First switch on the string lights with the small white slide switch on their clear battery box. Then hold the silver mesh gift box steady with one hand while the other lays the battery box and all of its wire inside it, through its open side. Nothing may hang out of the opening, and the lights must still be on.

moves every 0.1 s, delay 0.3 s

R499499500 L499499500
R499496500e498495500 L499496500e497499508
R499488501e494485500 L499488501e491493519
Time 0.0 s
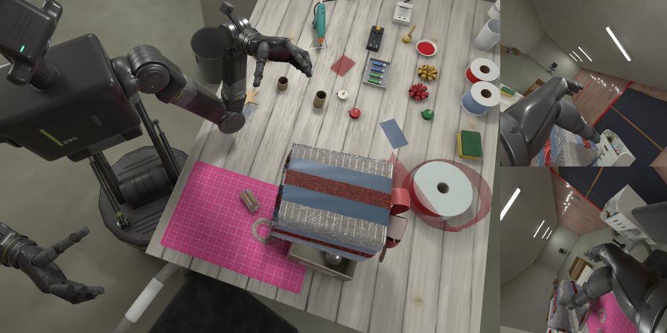C568 R418677272596494528529506404096t515488623i521606624m504606625r487607622l472604602e314739286 L517667373508494400406534490096t515512623i521394624m504394625r487393622l472396602e481755398

R498480501e492475502 L498480501e487486525
R498477501e492471503 L498477501e485482525
R499483499e493476503 L499482499e486485522
R500491497e495485502 L500489497e488491520
R500498497e497494501 L500496497e493497515
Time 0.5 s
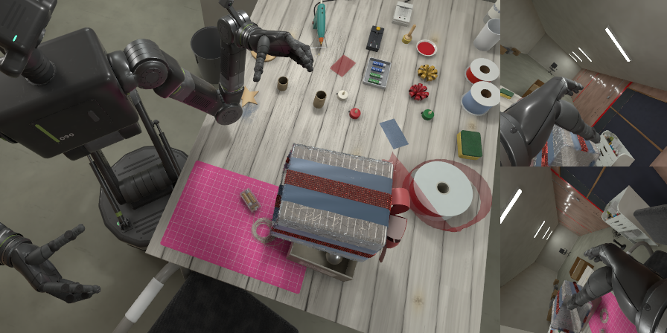C568 R417671272596494528529506404096t515488623i521606624m504606625r487607622l472604602e313733285 L517662374508494401407534490096t515512623i521394624m504394625r487393622l472396602e478751405

Le497500507
hold
hold
hold
hold
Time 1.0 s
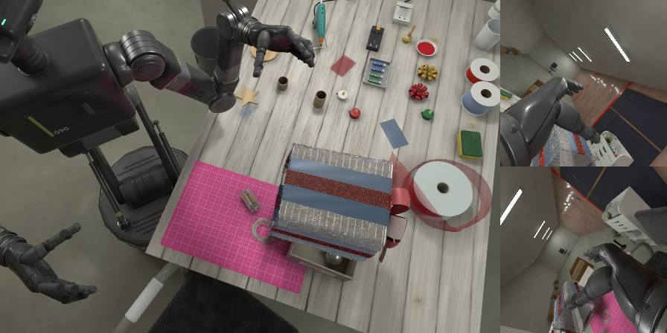C568 R417668272596494528529506404096t515488623i521606624m504606625r487607622l472604602e310727287 L517658373508494400406534490096t515512623i521394624m504394625r487393622l472396602e473747413

Lr500502500
Li501500500m501500500r500520501l501508504
R500500499 Li502500500m502500500r501551487l503537506
Li502500500r502561457l507561486
Lr502540448l506552460
Lr502514464l504525456
hold
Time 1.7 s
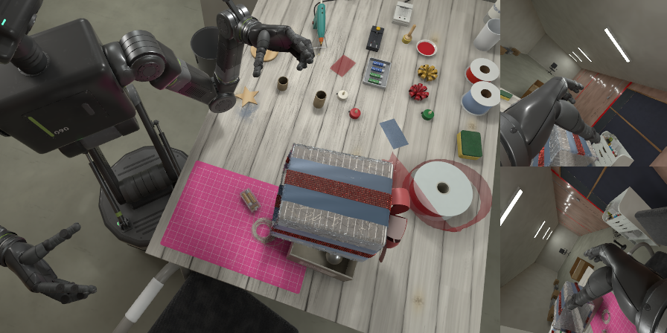C568 R418668272596494528529506404096t515488623i521606624m504606625r487607622l472604602e310727287 L517658373508494401406534490096t515512623i523395624m505394625r488434615l474422609e473747413

Lr500500498
Lr500500498l501500498
Lr500499497l500499497e494500516
Ll500499497e487498532
Le484495540
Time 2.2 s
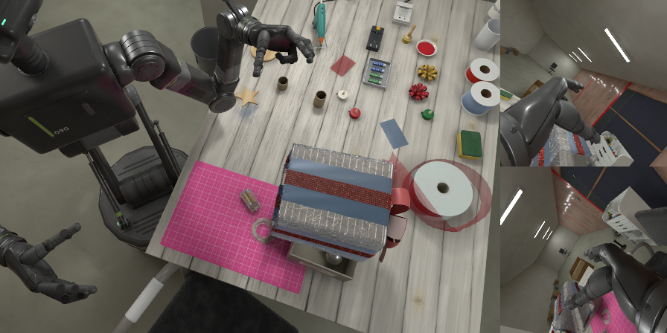C568 R418668272596494528529506404096t515488623i521606624m504606625r487607622l472604602e310727287 L517658373508494401406534490096t515512623i523394624m506394625r490460569l479462563e473747413

Le484493540
Le484491538
Le484488537
Le483485537
Le484483535
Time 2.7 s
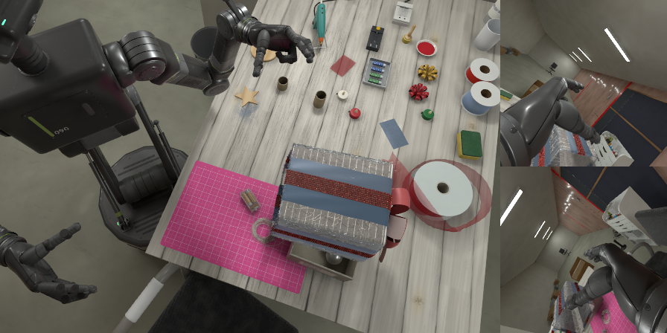C568 R418668272596494528529506404096t515488623i521606624m504606625r487607622l472604602e310727287 L517658374508494400406534490096t515512623i523394624m506394625r490460566l479461560e468745428

Le485481533
Le485479533
Le485476531
L500499498e486475529
Le487473527
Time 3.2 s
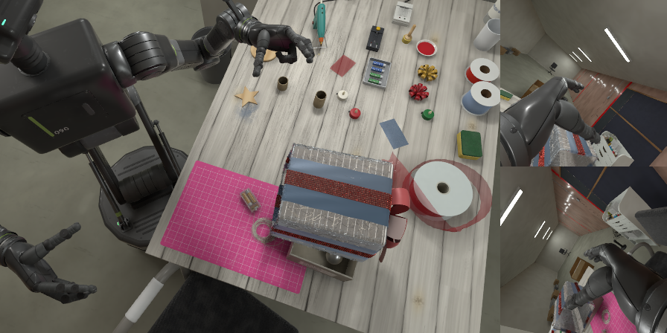C568 R418668272596494528529506404096t515488623i521606624m504606625r487607622l472604602e310727286 L517658374508494401406534490096t515512623i523394624m506394625r490460566l479461560e458734451

L500504498t500497501i500506501m500503500e485475524
L502522497503499501500t500492501i500511501m500508500e479489515
L504543497506497503500t500488501i500514501m500512500e472502506
L505554496507496504500t500489500i501512500m500512500e470508501
L504555495507496505500t500489500i501511500m500512500e472509498
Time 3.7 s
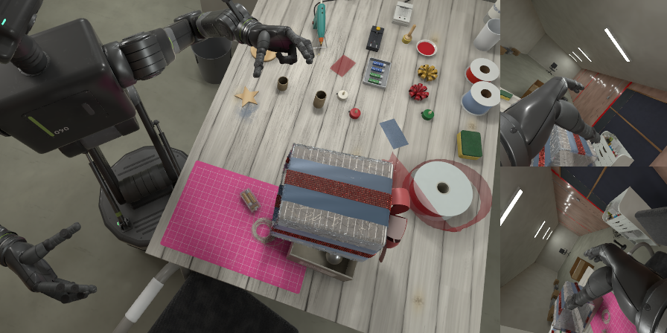C568 R418668272596494528529506404096t515488623i521606624m504606625r487607622l472604602e310727287 L517660373508494400406534490096t515511624i523399625m506396625r490460566l479461560e453723462

L503555494508496505500t500488500i500504500m500512500
L503555493509495505500t500493500i500504500m500505500
L502555492510495505500t500495500m500504500
L501554491511495506500t500494500i500505500m500503500r500500499l500500499
L500555489512494507500t500499500i500501500m500502500l500500499
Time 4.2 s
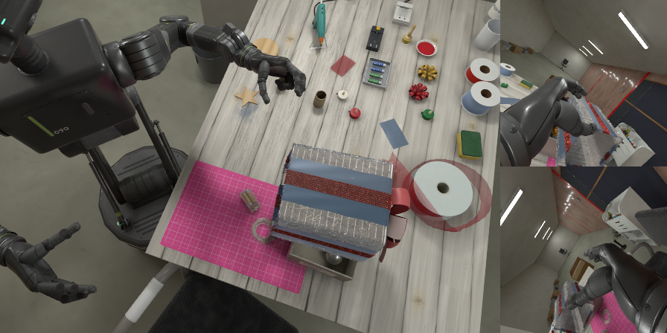C568 R417668272596494528529506404096t515488623i521606624m504606625r487607622l472604602e310727287 L519688372515508402405528488061t515492624i524415626m506415625r490460566l479461560e438727463

L498553488513493507500t500494500i500503500m500503500
L497552486514493508500t500502500i500499500m501500500l500500501
L495551483515493509500
L493548481515492509500m500499500e487525463
L492543480515492509500e494518471
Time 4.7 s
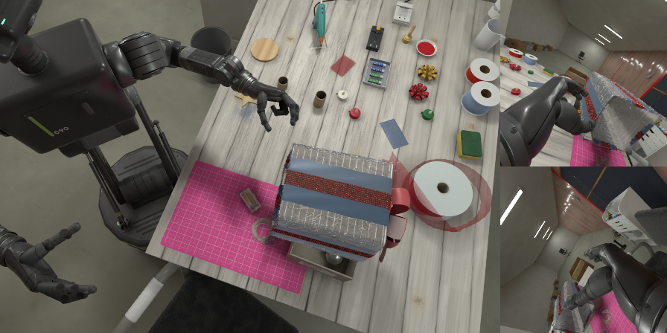C568 R417668272596494528529506404096t515488623i521606624m504606625r487607622l472604602e310727287 L520718367524530408404521482051t515486624i524419626m506419625r490460566l479461559e428739452

L491537479516492509500e502513478
L490533478516492509500e509511480
L489529478516492509500e516511480
L489525477516492509500e523511480
L488520476516492509500e531510478
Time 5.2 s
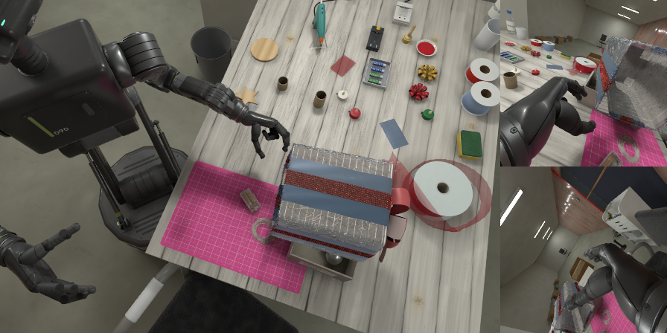C568 R417668272596494528529506404096t515488623i521606624m504606625r487607622l472604602e310727286 L516742358529557423404511473056t515489624i524418626m506418625r490460566l478461560e423750435

L487517476516492509500e536509475
L486515475516491509500e541508470
L485512474516491509500e542506464
L485509474515492509500e532506453
L484507474515492510500e520506445
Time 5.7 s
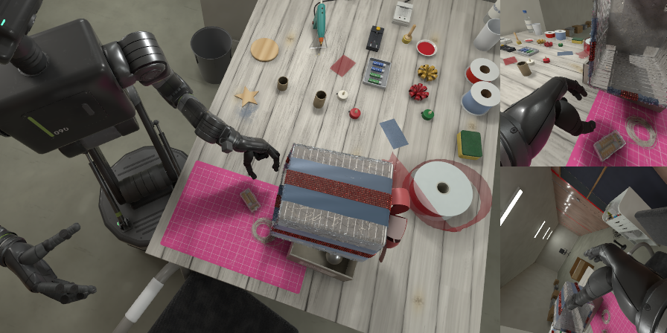C568 R417668272596494528529506404096t515488623i521606624m504606625r487607622l472604602e310727286 L509755346528580446408506461056t515489624i524418626m506418625r490460566l478461560e435756424

L483505473516492510500e512504439
L484502474515493509500e491502437
L489500483509496506500e483501455
L495500494503499503500e489500481
hold
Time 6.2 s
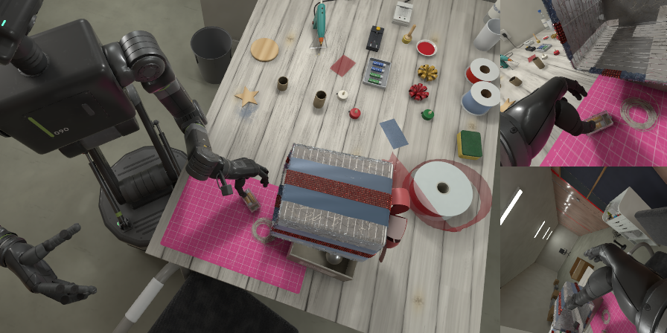C568 R418668272596494528529506404096t515488623i521606624m504606625r487607622l472604602e311727286 L500760334521595475415505448056t515489624i524418626m506418625r490460566l478461560e448759399

L501500502500500500500
hold
L500505499t500499500m500501500
L499516496t500491499i500504499m500504499l501500499
L498525495t500497500i500502500m500502500
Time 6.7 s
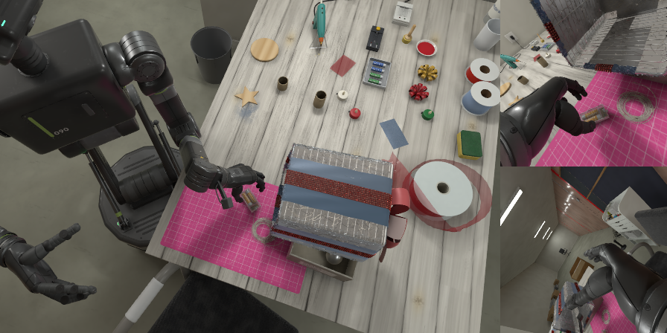C568 R417668272596494528529506404096t515488623i521606624m504606625r487607622l472604602e310727286 L498760331517597480416504447056t515489624i524418626m506418625r490460566l478461560e444759388

L499526495t500494500i500503500m500503500
L500522496t501486498i499508500m500508499r500500498l500500498
L501516497t500501500i500501500m500501500r500500501l500500501
L501510499l500500501
Lt499509501m500496501
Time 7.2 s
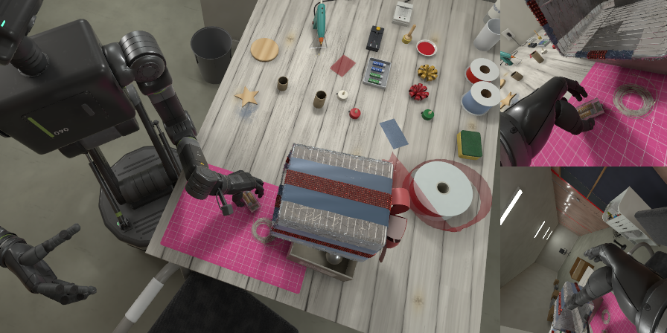C568 R417668272596494528529506404096t515488623i521606624m504606625r487607622l472604602e310727286 L498770329517597481416505447046t515482624i524421625m506422625r490460565l479461559e440760390

Lm500498500
L500499500t500501500
hold
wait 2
L501499500
hold
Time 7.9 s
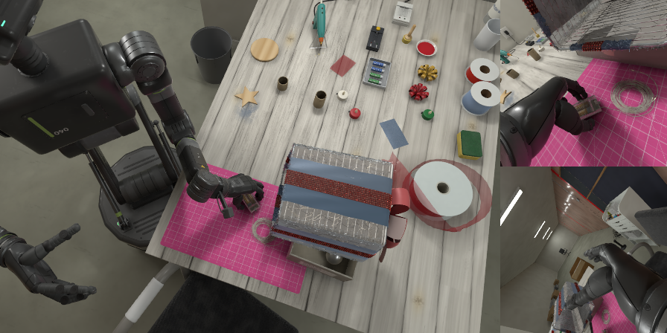C568 R417668272596494528529506404096t515488623i521606624m504606625r487607622l472604602e310727286 L498774329517597480416504447048t515485624i524422625m506421625r490460566l479461560e439760391

hold
L500499501
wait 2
Lt500497500i500503500m500502500
Lt500495500i500505500m500505500
Li500505500
Lt500496500i500505500m500505500
L500499500t500496500i500505500m500504500
Li500505500m500505500
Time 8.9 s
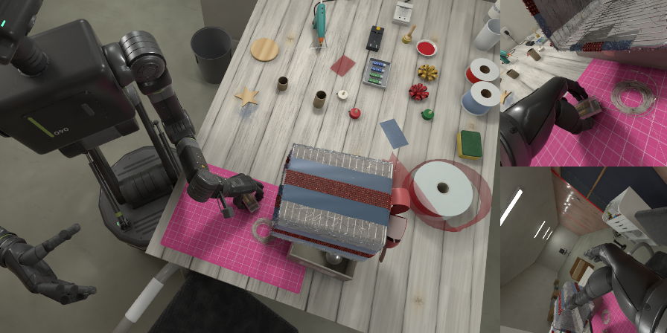C568 R417668272596494528529506404096t515488623i521606624m504606625r487607622l472604602e310727286 L498774329517597480416504447040t515481624i524426625m506425625r490460566l479461560e439760391

Lt500496500i500505500m500505500
Lt500496499i500502499m500502499
Lt501484496i499507498m500506498r500500497l500500498
Lt502473492i498511497m500511496
Lt503471490i498514496m500513495r500500497l501500497
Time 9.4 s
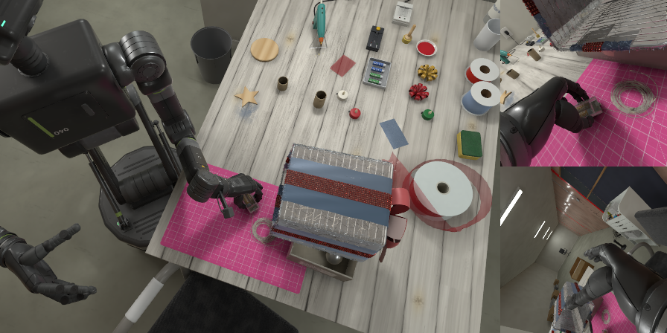C568 R417668272596494528529506404096t515488623i521606624m504606625r487607622l472604602e310727286 L498773329517597480416504447033t515479625i524431626m506430626r490460566l479461560e439760391

Lt503471491i498516496m499514495r500500497
Lr500500497l501499497
Lr500500497
Lm500513495r500500497l500500498
Lr500500497l500500498
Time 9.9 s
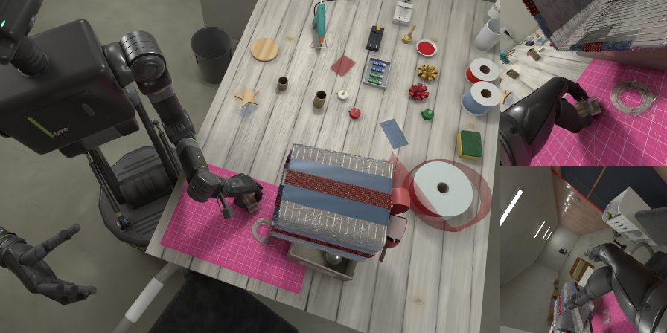C568 R417668272596494528529506404096t515488623i521606624m504606625r487607622l472604602e310727286 L498773328517596480416504447029t515475624i524432625m506431625r490460562l479461556e439760391

hold
Lr499499498l500499498
Rt518509502i501507497m500503500r500501500
Rt548539497i502520490m500516497r499508497l499502499
Rt558569479i504529482m500529491r498521491l496506496 Lt504471490r500499499l500499499
Rt535587459i505530476m500537482r497525486l492512490
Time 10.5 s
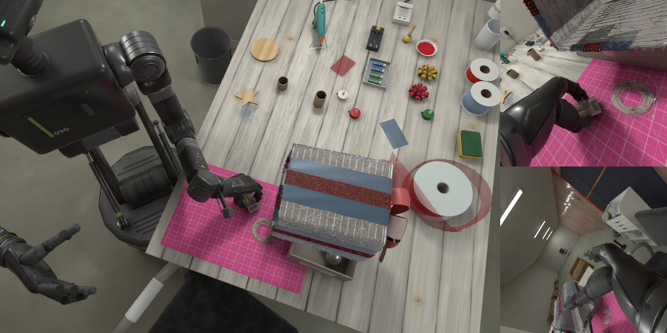C568 R417668272596494528529506404096t515488623i521606624m504606625r487607622l472604602e310727286 L498773329517596480416504447029t515476624i524432625m506431625r490460558l479460553e439760391

Rt497577456m501529481r496526482l491514488
Rt481547471l492513487 Lr500498499
Rt484520487i500503496r499506495l496505494
Rt492504500i497493507m499493506r500498501l498502497
Rt496489508i491463523m499453523r501473516l500493506
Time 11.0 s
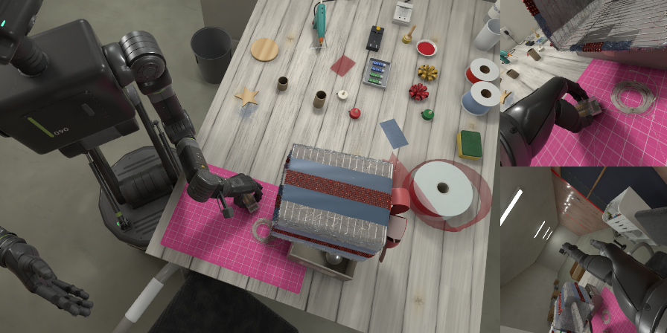C568 R417668272596494528529506404047t576581588i526639603m504647609r484635607l465614595e310727286 L498773329517596480416504447029t515476624i524432625m506431625r490459556l478458551e439760391

Rt489474513i492431525m500409506r503430514l505460515
Rt478461508i496423513m502407465r506408478l513428495
Rt468456498i499450501m502445453r506432452l515432463
Rt476469493i499479497r503473454l503465456
R500499500t487485495i500494498m501497491l505493476
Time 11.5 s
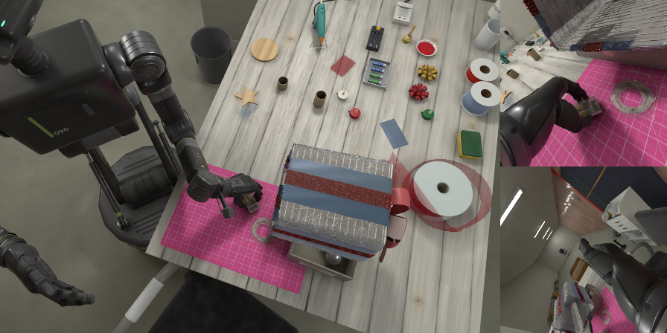C568 R417668272596494528529506404000t554589586i518602625m504599626r484607619l462606601e310727286 L498773329517596480416504447029t515476624i524432625m506431625r490457556l478458551e439760391

Rt494495495i500497499m500499494r500500492l504500494
R502501501499500500500t497497497i500495499m500500495l502500497 L500498500
R510509504493497500500i500496499l501501497 L497488501e505499498
R518518508486495501500i500497499 L495477501
R523523510483494501500 L494471500
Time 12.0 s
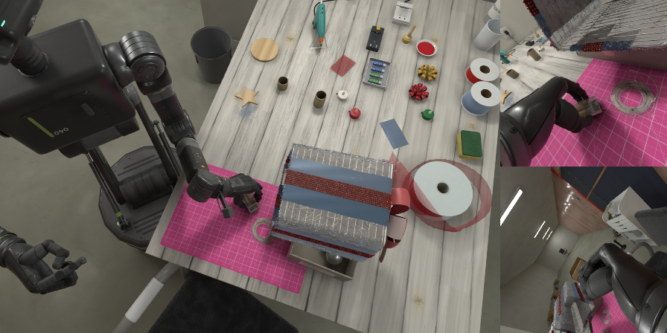C568 R417668272596494528529506404000t523546582i517551625m506543577r490540567l477538563e310727286 L498773329517596480416504447029t515476624i524432625m506431625r490457556l478458551e439760391

R524524511482493501500 L494471499500501500500
R523524511483493501500 L495475497500506500500
R523524511483493501500 L498478496500511499500
R524524511482493501500 L499481495501516499500
R524524511482494501500 L500483494501518499500
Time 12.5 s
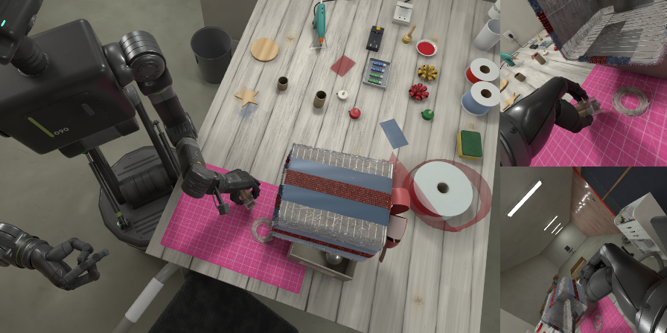C568 R426677276593503537537485408000t521544580i517546624m506544574r490540566l478539560e311729288 L495763329517596480415504447029t515475624i524432625m506431625r490457556l478458551e441759387

R524524512483494501500 L501484493500520499500e516498509
R524523512483493501500 L502484493500520498500e517497509
R524523512482493501500 L502484493500519498500e516497507
R524524512482494501500 L502484492500519499500e516497505
R524524513483494501500 L502484492500519499500
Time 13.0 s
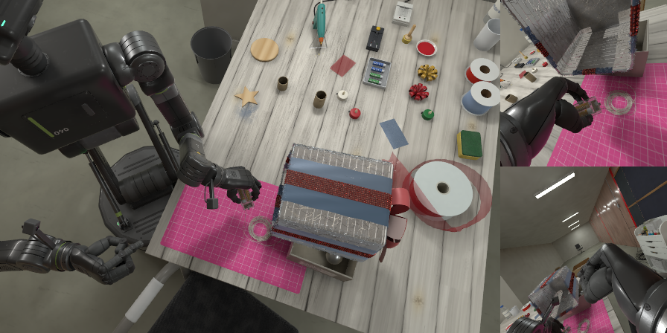C568 R440692282587519545549456424000t521544580i517546624m506544574r490540566l478539560e315723283 L495752325513596476403507476029t515475624i524432625m506431625r490457556l478458551e449758389

R524524513483493501500 L502483492500520499500
R524524513482493502500 L501484492500520499500
R524524513482494502500 L501484493499518498500
R525524515483493501500 L500490496499511499500
R525524515483493501500
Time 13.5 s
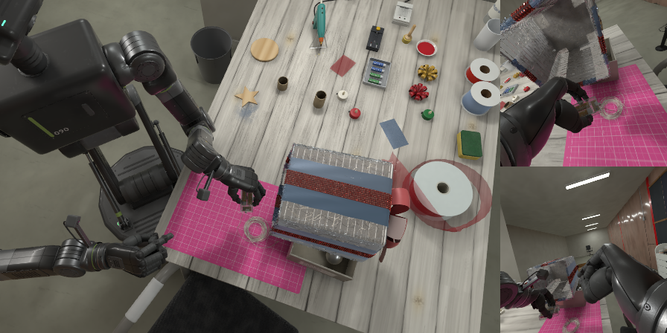C568 R452705288582534547557438446000t521544580i517546624m506544574r490540566l478539560e322715277 L496745321507596474401509508029t515475624i524432625m506431625r490457556l478458551e456756391

R524524514482493501500 L499498500
R524524515482494501500
R525524515482494501500e534487500
R525524516483494501500e536486502
R524523515483494501500e535488505
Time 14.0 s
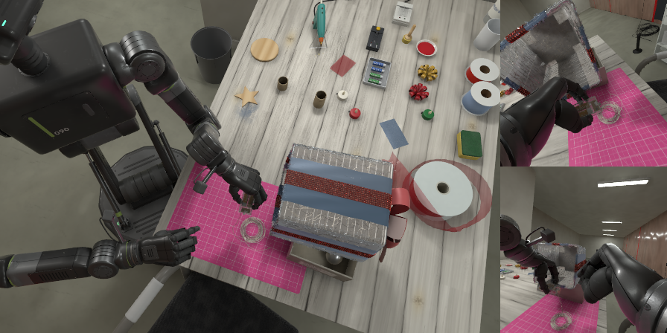C568 R465719295575551543564427475000t521544580i517546624m506544574r490540566l478539560e337707273 L496742319503596472404510525029t515475624i524432625m506431625r490457556l478458551e460755391

R523523515483494501500e534492508
R520521513485494501500e530494509
R518518512487495501500e528494509
R516516511489496501500e525493509
R513513509490497501500e522494508
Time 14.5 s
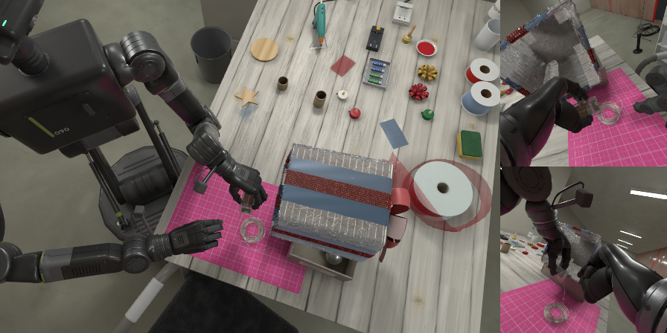C568 R479734303569565532566426509000t521544580i517546624m506544574r490540566l478539560e358700276 L496741319503596472404510524029t515475624i524432625m506431625r490457556l478458551e460755391

R507507505494498500500
R502501502
hold
hold
hold
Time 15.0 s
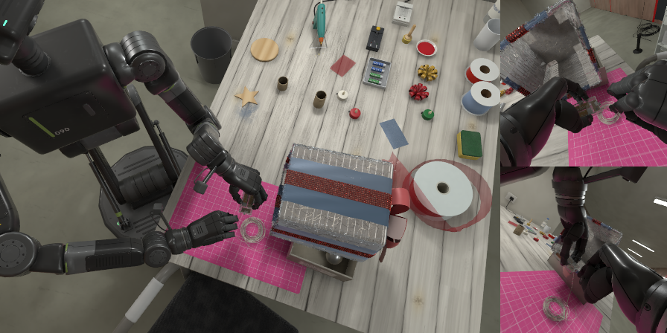C568 R486741307566571525566429525000t521544580i517546624m506544574r490540566l478539560e367698279 L496742319503596472404510524029t515475624i524432625m506431625r490457556l478458551e460755391

hold
hold
R498498500 L498499501
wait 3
R501501503
R503503506
R504504507
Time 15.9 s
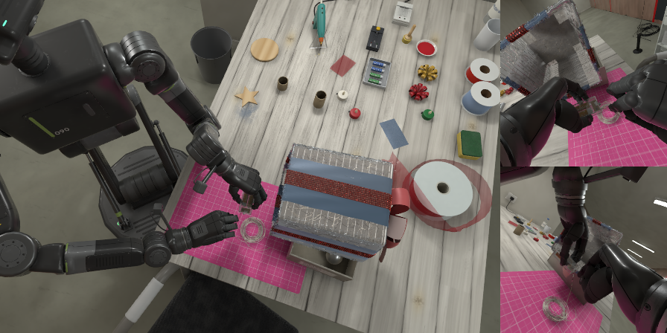C568 R486741307566570525566429525000t521544580i517546624m506544574r490540566l478539560e367698279 L496742319503596472404510524029t515475624i524432625m506431625r490457556l478458551e460755391

R505503505
R505502503
R504500501
R504498499
R504497499
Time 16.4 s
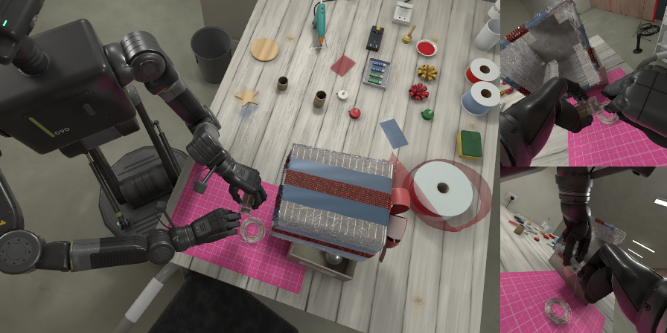C568 R488742309566570525566429525000t521544580i517546624m506544574r490540566l478539560e369700280 L496742319503596472404510524029t515475624i524432625m506431625r490457556l478458551e460755391

R504498499
R504498499
Ri500502501
hold
Ri500503501
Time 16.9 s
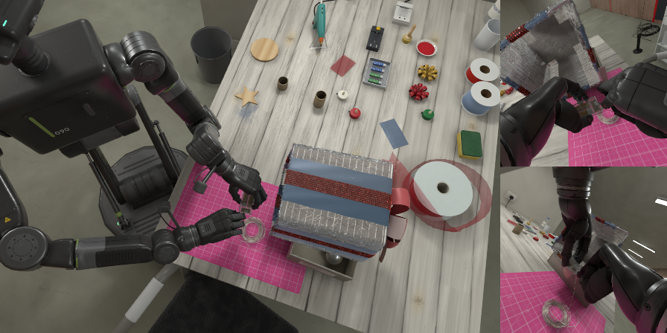C568 R491742309566570525566429525000t521544580i518546624m506544574r490540566l478539560e372699282 L496742319503596472404510524029t515475624i524431625m506431625r490457556l478458551e460755391

hold
Ri499503501
Ri499502501
hold
R496498497
